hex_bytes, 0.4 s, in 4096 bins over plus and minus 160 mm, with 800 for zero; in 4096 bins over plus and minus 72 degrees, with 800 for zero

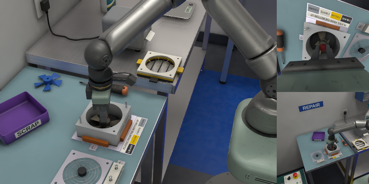R -104 730 746, 0 100 0, 1 0 -100, 22. Base. Camera 1586, 0 65 76, 100 0 0

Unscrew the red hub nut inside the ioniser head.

8007F97FF7FB800B3FB0D800800800
